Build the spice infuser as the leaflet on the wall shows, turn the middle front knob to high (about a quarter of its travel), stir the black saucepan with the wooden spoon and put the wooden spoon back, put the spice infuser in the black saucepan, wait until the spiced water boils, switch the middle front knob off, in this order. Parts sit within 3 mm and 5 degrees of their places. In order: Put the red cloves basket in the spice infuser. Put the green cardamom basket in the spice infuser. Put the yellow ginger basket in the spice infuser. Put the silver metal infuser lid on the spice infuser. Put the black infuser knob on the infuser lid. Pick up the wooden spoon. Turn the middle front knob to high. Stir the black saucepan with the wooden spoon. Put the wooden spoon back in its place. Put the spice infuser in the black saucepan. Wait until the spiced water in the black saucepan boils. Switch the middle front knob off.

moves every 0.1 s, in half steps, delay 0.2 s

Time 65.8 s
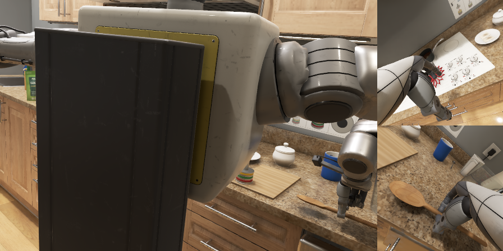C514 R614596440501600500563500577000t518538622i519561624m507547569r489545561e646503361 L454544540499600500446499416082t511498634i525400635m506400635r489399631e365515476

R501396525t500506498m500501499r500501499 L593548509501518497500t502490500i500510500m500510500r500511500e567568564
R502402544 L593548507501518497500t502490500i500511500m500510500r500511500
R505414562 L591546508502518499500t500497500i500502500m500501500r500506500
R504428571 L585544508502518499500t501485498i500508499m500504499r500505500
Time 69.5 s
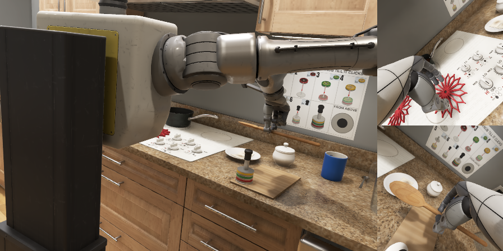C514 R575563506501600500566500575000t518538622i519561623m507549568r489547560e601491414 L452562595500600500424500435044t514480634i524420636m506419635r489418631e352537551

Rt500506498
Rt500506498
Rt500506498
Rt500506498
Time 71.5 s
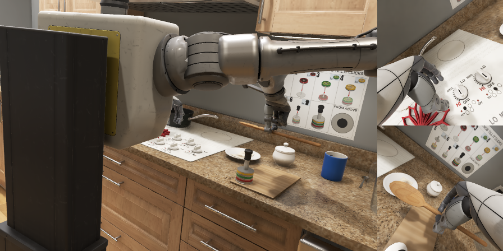C514 R575563506500600500566500575000t518538622i519561623m507549568r489547560e602491414 L487586604505600494431499428049t513482634i524417636m506416635r489416631e385556557

Rt500506498 L497512503499498498500
Rt499506498 L497538508499494498500
Rt499506498 L497552510501494497500
Rt499506498 L498550507502496499500
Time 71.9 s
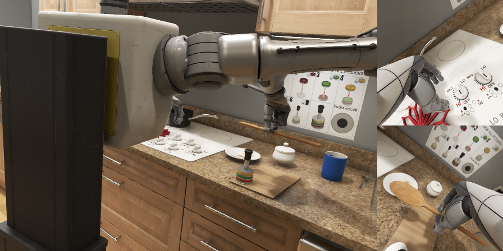C514 R575563506500600500566500575000t518538622i519561624m507549568r489547560e602491414 L487588604506600494432500427049t513482634i524417636m506416635r489416631e385558556

Rt499506498i501495498 L493540503
Rt499506498 L486534503
Rt499506498 L471524509
Rt499506498 L451510517
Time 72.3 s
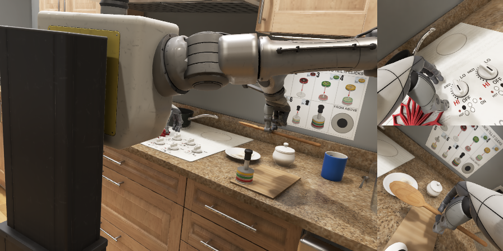C514 R575563506500600500566500575000t518539622i519561624m507549568r489547560e602491414 L486599606507600494434500425049t513482634i524417636m506416635r489416631e385562553

Rt499506498 L434500523
Rt499506498 L431498522499500498500
Rt499506498 L432500524
Rt499506498 L432500524
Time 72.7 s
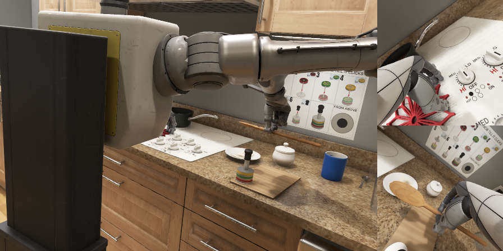C514 R575563506500600500566500575000t518539622i519561624m507549568r489547560e602491414 L476601610507600495434501425049t513481634i524417636m506416635r489416631e376560551

Rt499506498 L430500525
Rt499506498 L432502524t500503500r499499500
Rt499506498 L432500524e460476496
Rt499506498 L431500522e462474495
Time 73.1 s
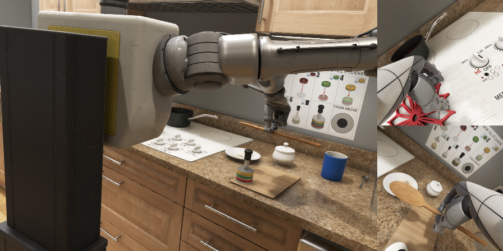C514 R575563506500600500566500575000t518539622i519561624m507549568r489547560e602491414 L462601615507600494434501425048t514480634i524417636m506416635r489416631e366557549

Rt499506498 L431500522e464476495
Rt499506498 L432500524t500501500
Rt499506498 L432500524
Rt499506498 L432500524m500501500
